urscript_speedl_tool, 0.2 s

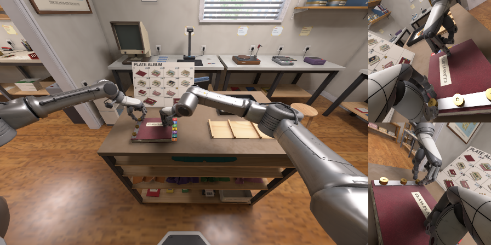R -107 472 496, -18 98 0, -63 -12 76, 0, tips 22 48 87, 18 55 135, 7 47 80, -11 44 72. L -262 463 549, 0 100 0, -90 0 -43, 15, tips 16 -33 134, 26 -65 135, 6 -65 135, -11 -46 60. Base. Head 0 42. Camera 515, 0 67 74, 100 0 0

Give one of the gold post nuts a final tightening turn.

speedl(in_tool([0.000, 0.000, 0.000, 0.00, 0.00, 0.00]), a=5) # right
rq_move(255) # right
set_thumb([0.000, 0.000, 0.000]) # right
set_index([0.000, 0.000, 0.000]) # right
set_middle([0.000, 0.000, 0.000]) # right
set_ring([0.000, 0.000, 0.000]) # right
speedl(in_tool([-0.001, 0.000, 0.000, 0.00, -0.02, -0.89]), a=5) # left
rq_move(187) # left
set_thumb([-0.004, 0.039, 0.002]) # left
set_index([0.001, -0.046, -0.002]) # left
set_middle([0.000, -0.049, 0.000]) # left
set_ring([0.000, 0.011, 0.017]) # left
set_base([0.000, 0.000, 0.00])
set_head([0.00, 0.00])
